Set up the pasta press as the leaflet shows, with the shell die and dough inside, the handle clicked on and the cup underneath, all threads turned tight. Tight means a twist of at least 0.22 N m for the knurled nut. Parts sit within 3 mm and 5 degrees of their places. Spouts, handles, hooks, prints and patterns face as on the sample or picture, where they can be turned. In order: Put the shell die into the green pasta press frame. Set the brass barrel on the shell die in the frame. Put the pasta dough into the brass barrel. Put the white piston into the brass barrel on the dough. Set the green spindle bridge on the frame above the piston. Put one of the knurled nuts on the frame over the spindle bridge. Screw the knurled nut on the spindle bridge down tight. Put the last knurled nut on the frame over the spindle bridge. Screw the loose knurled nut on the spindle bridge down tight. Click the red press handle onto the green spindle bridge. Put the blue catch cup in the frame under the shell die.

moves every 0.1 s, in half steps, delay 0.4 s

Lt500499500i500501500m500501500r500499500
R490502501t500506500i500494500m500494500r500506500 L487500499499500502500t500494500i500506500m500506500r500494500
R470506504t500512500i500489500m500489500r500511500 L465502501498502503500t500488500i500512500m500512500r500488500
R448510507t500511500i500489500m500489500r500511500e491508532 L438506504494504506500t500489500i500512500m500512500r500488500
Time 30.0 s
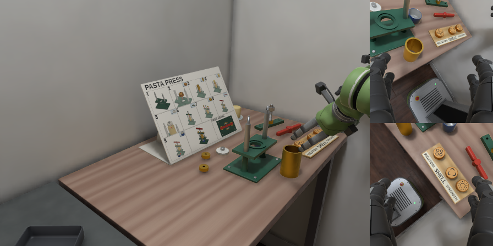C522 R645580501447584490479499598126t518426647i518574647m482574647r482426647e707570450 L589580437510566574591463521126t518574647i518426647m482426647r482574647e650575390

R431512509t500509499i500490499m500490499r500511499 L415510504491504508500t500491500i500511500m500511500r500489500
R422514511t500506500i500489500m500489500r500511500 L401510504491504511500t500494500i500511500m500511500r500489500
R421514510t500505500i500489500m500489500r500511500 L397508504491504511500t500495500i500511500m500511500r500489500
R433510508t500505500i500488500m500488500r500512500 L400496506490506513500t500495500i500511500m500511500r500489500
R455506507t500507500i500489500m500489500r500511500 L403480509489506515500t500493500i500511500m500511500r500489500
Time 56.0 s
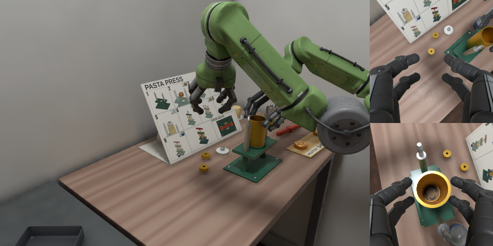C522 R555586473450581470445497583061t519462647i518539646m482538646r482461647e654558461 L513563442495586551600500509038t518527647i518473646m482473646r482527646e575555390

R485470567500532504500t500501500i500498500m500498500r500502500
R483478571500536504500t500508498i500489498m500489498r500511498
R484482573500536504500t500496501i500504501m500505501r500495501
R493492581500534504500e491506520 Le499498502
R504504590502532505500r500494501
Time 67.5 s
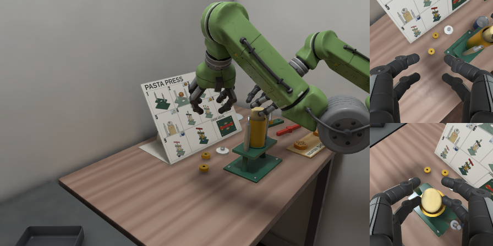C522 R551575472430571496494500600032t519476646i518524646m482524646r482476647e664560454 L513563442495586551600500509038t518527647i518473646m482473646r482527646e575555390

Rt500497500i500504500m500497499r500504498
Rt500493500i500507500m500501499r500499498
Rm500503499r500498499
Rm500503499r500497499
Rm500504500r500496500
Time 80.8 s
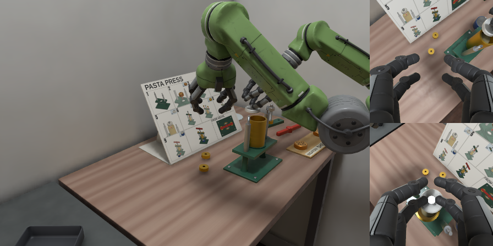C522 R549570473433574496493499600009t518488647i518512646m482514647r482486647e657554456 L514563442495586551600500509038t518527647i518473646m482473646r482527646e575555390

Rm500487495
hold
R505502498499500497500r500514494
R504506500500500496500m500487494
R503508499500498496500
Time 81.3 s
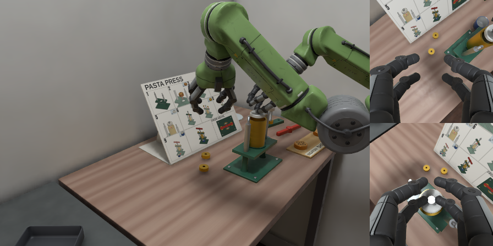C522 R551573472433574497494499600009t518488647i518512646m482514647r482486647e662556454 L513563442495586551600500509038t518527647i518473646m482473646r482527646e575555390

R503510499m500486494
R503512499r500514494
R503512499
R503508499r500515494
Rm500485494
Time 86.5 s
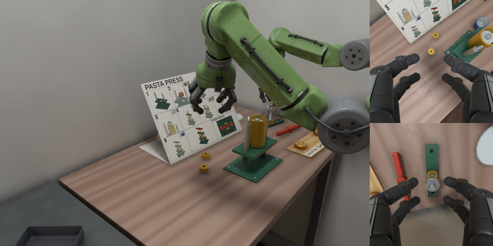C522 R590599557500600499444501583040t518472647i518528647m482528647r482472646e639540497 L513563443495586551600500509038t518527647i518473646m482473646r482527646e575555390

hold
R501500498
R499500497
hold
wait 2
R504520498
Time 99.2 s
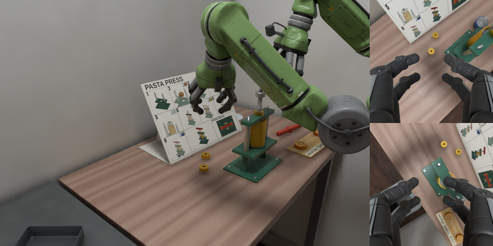C522 R561553457469595496472494596039t519473646i518528646m482528646r482472646e646535453 L513563442495586551600500509038t518527647i518473646m482473646r482527646e575555390

R532566495498516508500
R515546497498508503500
R505524498
R503508499
hold
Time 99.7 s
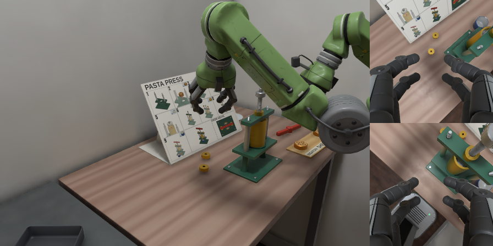C522 R575575452455589500498499600039t519473646i518528646m482528646r482472646e672554450 L513563442495586551600500509038t518527647i518473646m482473646r482527646e575555390

hold
B500501500
B500505500
B499512500
R499500497 B498522500
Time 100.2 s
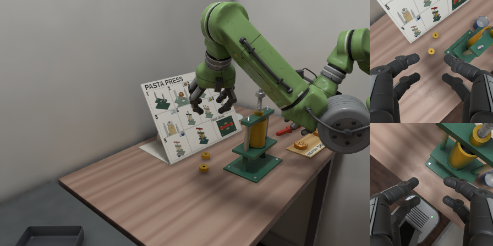C522 R576581452453588501502500600039t519473646i518528646m482528646r482472646e677556450 L513563442495586551600500509038t518527647i518473646m482473646r482527646e575555390

B497531500
B496538500
B495544500
B495550500
B495555499
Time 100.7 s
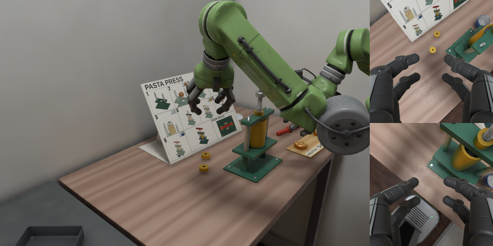C522 R574581449453588500502501600039t519473646i518528646m482528646r482472646e674556446 L511562440495586551600501509038t518527647i518473646m482473646r482527646e572555386

B494557499
B494559500
B494560500
B494560500
B494557500
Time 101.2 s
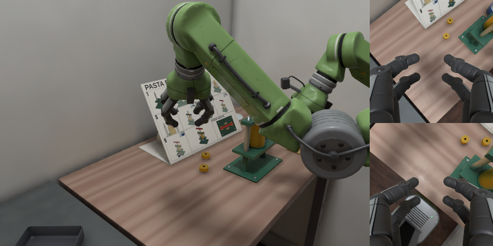C522 R558581427453588501502500600039t519473646i518528646m482528646r482472646e658556425 L495563418495586551600500509038t518527647i518473646m482473646r482527646e557555365

B495553500
B496549499
B496543499
B496536500
B497528500
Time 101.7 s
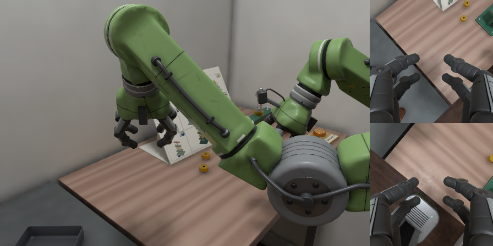C522 R538581401453588501502500600039t519473646i518528646m482528646r482472646e638556399 L475563392495586551600500509038t518527647i518473646m482473646r482527646e537555339

B498520500
B499512500
hold
hold
hold
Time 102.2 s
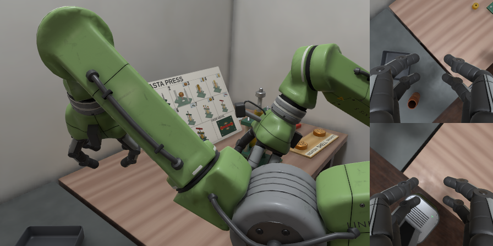C522 R524581383453589501502500600039t519473646i518528646m482528646r482472646e625556381 L461563374495586551600500509038t518527647i518473646m482473646r482527646e523555322

hold
hold
hold
hold
hold
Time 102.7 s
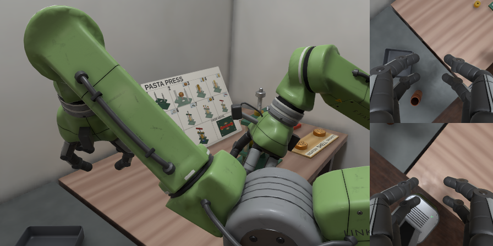C522 R523581382453588501502500600039t519473646i518528646m482528646r482472646e623556379 L460563373495586551600500509038t518527647i518473646m482473646r482527646e522555319

hold
R501502523501506503500e504492500
R496506548502512505500
R490510570502516508500
R487514587504520509500
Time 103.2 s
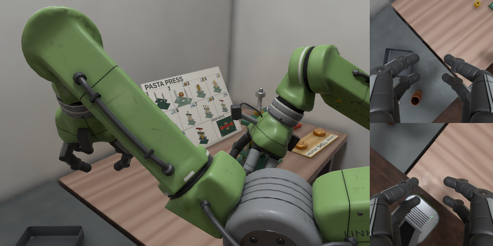C522 R523581381453588501502500600039t519473646i518528646m482528646r482472646e623556379 L460563372495586551600500509038t518527647i518473646m482473646r482527646e522555319

R487516596504524509500
R487516601506526510500
R488514601506524510500
R488514599505524512500
R487514601505526512500
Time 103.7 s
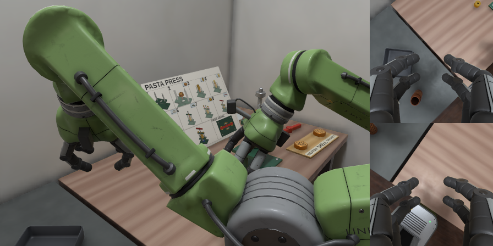C522 R521584396450586508514499599039t519473646i518528646m482528646r482472646e623557379 L460563372495586551600500509038t518527647i518473646m482473646r482527646e522554319

R487514601506526510500
R487516601506524510500
R485516600506524510500
R485514600506526510500
R485516600505526512500
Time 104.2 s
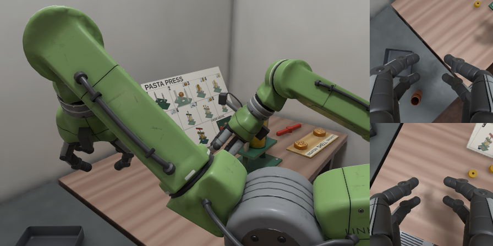C522 R516588424445581523536498593039t519473646i518528646m482528646r482472646e619560381 L460563372495586551600500509038t518527647i518473646m482473646r482527646e522554319

R486524593505524512500
R488534585506522510500
R493550561505514507500
R497560530502508504500
R501556510
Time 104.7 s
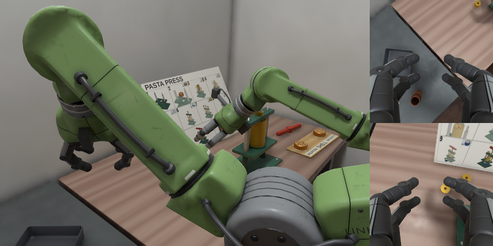C522 R512593452446575538557499582039t519473646i518528646m482528646r482472646e610562388 L460563372495586551600500509038t518527647i518473646m482473646r482527646e522554319

R502546501
R502526497
R502508497
hold
hold
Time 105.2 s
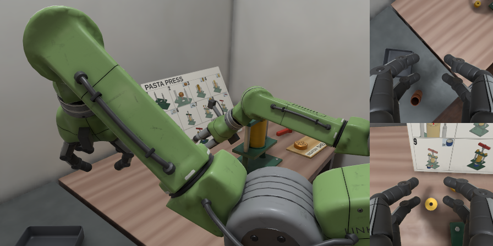C522 R510606467447571546566500575039t519473646i518528646m482528646r482472646e606565392 L460563372495586551600500509038t518527647i518473646m482473646r482527646e522554319

R501514498
R500532496
R500538496
R502536497
R503530499
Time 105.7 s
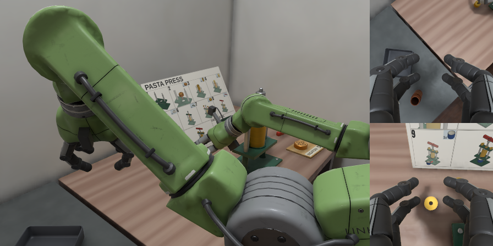C522 R510610466447571547566500575039t519473646i518528646m482528646r482472646e606565392 L460563372495586551600500509038t518527647i518473646m482473646r482527646e522554319

R503522499502500501500
R503512499
hold
hold
hold
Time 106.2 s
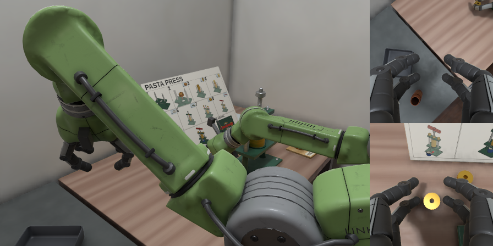C522 R510619466447571547566500575039t519473646i518528646m482528646r482472646e606567392 L460563372495586551600500509038t518527647i518473646m482473646r482527646e522554319

hold
Rt500504500i500495500m500495500r500505500
Ri500491500m500491500r500509500
R503498499t500504500i500496500m500496500r500504500
Rt500504500i500496500m500496500r500504500
Rt500504500i500497500m500501500r500499500
Rt500504500
Rt500501499i500497499m500495499r500505499
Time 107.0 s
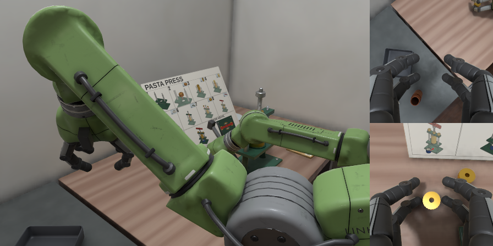C522 R510621466447570547566500575032t519475646i518524646m482524646r482476646e606568392 L460563372495586551600500509038t518527647i518473646m482473646r482527646e522554319

Rt500505498i500491497m500488497r500512497
Rt500505498m500488497r500512497
hold
hold
Ri500499500
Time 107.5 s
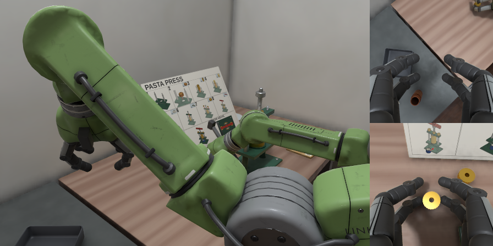C522 R510621466447570547566500575022t519481646i518519646m482522646r482478646e606568392 L460563372495586551600500509038t518527647i518473646m482473646r482527646e522554319

R503494499
R503486499
R500472500
R501460498
R503456499
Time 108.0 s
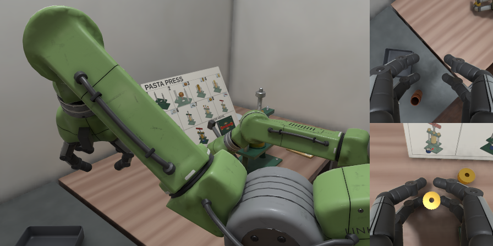C522 R510621466447570547566500575009t519485644i518511643m482521646r482479646e606568392 L460563372495586551600500509038t518527647i518473646m482473646r482527646e522554319

R503460499
R502470501
hold
hold
hold
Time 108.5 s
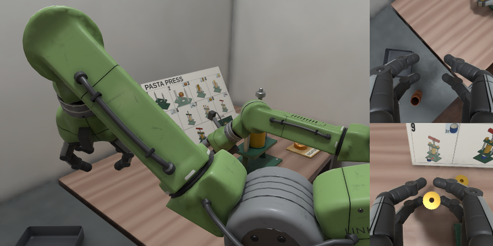C522 R510612466447570547566500575009t519486644i518511643m482521646r482480646e607566391 L460563372495586551600500509038t518527647i518473646m482473646r482527646e522554319

hold
R501476498
R503452499
R504436500500498500500
R508428502500494500500
R516416504500488500500
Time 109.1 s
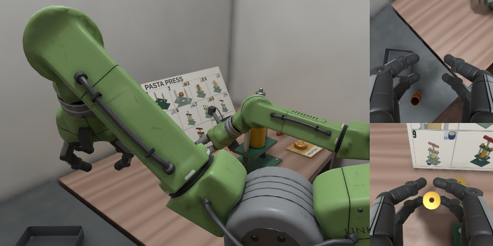C522 R510609466447570547566500575009t519486644i518511643m482521646r482480646e606565392 L460563372495586551600500509038t518527647i518473646m482473646r482527646e522554319

R525406509500482500500
R531402511498478499500
R533400512498474499500
R534400513500472500500
R536402514500472500500
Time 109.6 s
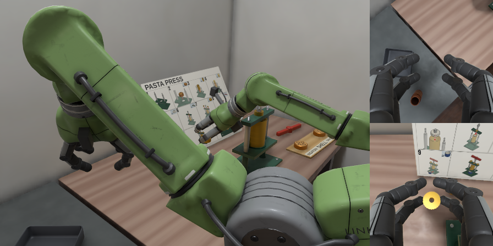C522 R511592466445570545563500578009t519486644i518511643m482521646r482480646e607562392 L460563372495586551600500509038t518527647i518473646m482473646r482527646e522554319

R540408518500470500500
R544418523500466500500
R545432526498464499500
R546444528498464499500
R553454528500464500500
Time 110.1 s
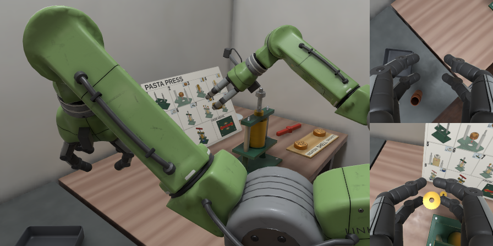C522 R520565469436570530542500591009t519486644i518510643m482521646r482480646e607553398 L460563372495586551600500509038t518527647i518473646m482473646r482527646e522554319

R560466527500464500500
R573484525500464500500
R586500523500464500500
R595512524500464500500e524478546
R593524523498466499500
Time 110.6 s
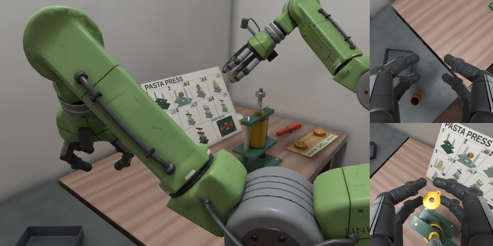C522 R532548475430571507510500599009t519486644i518510643m482521646r482480646e608542411 L460563372495586551600500509038t518527647i518473646m482473646r482527646e522554319

R572550518498474499500
R547570511500482500500
R521572503501490498500
R505562498
R500550496
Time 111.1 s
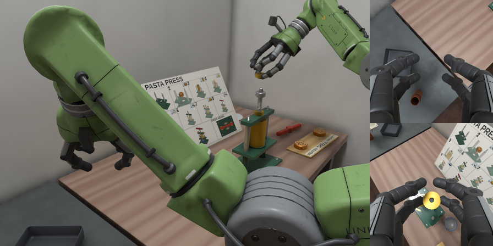C522 R555549481431570483477500597009t519486644i518510643m482521646r482480646e615534422 L460563372495586551600500509038t518527647i518473646m482473646r482527646e522554319

R500538496
R502520497
hold
hold
R501498498
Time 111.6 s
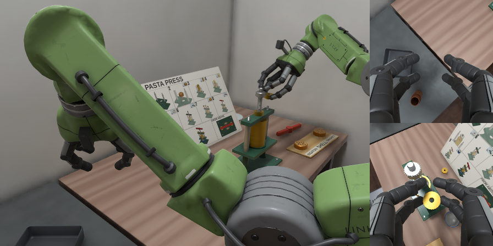C522 R561567483433571477468500595009t519486644i518510643m482521646r482480646e617541423 L460563372495586551600500509038t518527647i518473646m482473646r482527646e522554319

R501500498
R501504498
R502510497
R502512497499500502500
R503512499
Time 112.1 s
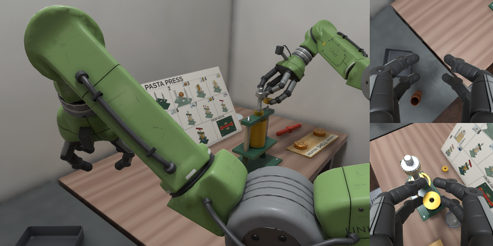C522 R561570483433571478468500595009t519486644i518510643m482521646r482480646e617542423 L460563372495586551600500509038t518527647i518473646m482473646r482527646e522554319

R503512499
R501510498
R502506497
hold
hold
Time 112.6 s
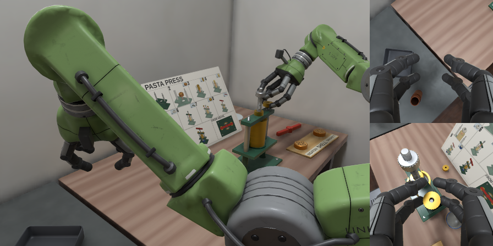C522 R562573483433570477468500595009t519486644i518510643m482521646r482480646e617544422 L460563372495586551600500509038t518527647i518473646m482473646r482527646e522554319

hold
Rt500497501i500504501m500494498r500506498
Rt500491502i500512503m500502500r500499500
Rt500488502i500516503m500507500r500493500
Rt500490501i500513502m500507500r500493500
Ri500508501r500494500
hold
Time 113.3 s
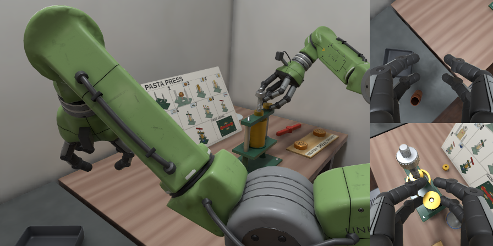C522 R562574483433570477468500595012t519484645i518512644m482521646r482479646e617544422 L460563372495586551600500509038t518527647i518473646m482473646r482527646e522554319

Rr500499500
hold
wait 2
R499498497
hold
R499498497
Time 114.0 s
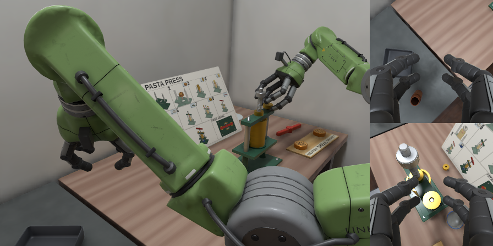C522 R562574483433570477468500595039t519472646i518528647m482528646r482472646e617544422 L460563372495586551600500509038t518527647i518473646m482473646r482527646e522554319

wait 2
R501480498
R501462498
R501454498
R501450498t500502501i500497500m500497500r500502500
R501442498503498495500t500504501i500495500m500495500r500505500
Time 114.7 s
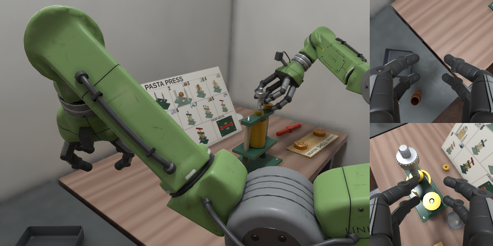C522 R561574483433570477468501595039t519472646i518528647m482528646r482472646e617545422 L460563372495586551600500509038t518527647i518473646m482473646r482527646e522554319

R501438498508494491500t500504500i500495500
R501456498512488484500t500505500i500495500m500495500r500505500
R501482498515482478500t500502500i500498500m500499500r500501500
R501498498517480475500t500505499i500493498m500494499r500506499e478464506 Le499502502
R503508499518480473500t500502500i500499500m500498500r500502500
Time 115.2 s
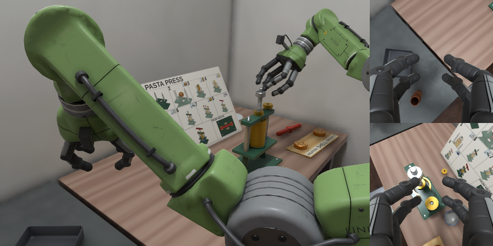C522 R561560483435573478467499595033t519475647i518524647m482525646r482475646e616537423 L460563372495586551600500509038t518527647i518473646m482473646r482527646e522554319

R503510499518480473500t500503499i500496499m500496499r500503499
R502512497518480473500t500499501i500502501m500501501r500500501e476486498 Le497502501
R502512497518480473500e476488493 Le497504501
R501512498519480474500e474492492 Le497504501
R501510498519482474500e474500492
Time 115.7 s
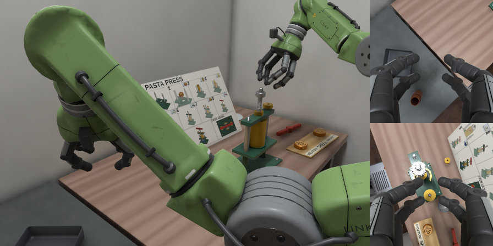C522 R562558483456588480451495587023t519480646i518519646m482520646r482480646e611528425 L460563372495586551600500509038t518527647i518473646m482473646r482527646e522554319

R502512497517482475500e475502491
R502520497517480475500e476508489
R501528498517482475500e478518485 Le502496501
R501542498513488482500e486526485
R502552497509492489500e494526485
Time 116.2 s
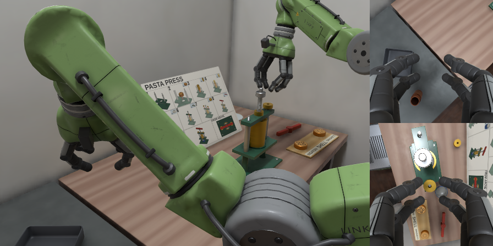C522 R563562483482598490435496576025t519479647i518520647m482521647r482480647e605525423 L460563372495586551600500509038t518527647i518473646m482473646r482527646e521555319

R502550497e499522490
R503540499
R503522499
hold
hold
